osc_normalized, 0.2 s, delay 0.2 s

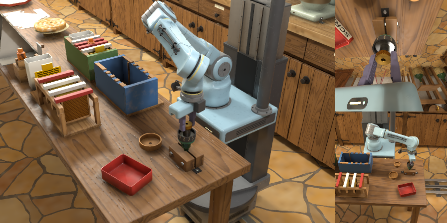R 451 350 964, 0 0 -100, -99 -17 0, 31. Base. Camera 1089 1165 1657, -47 -70 -53, -83 56 0

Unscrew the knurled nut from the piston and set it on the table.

[0.027, -0.026, 0.000, 0.003, 0.013, 0.591, 1.00, 0.000, 0.000, 0.000]
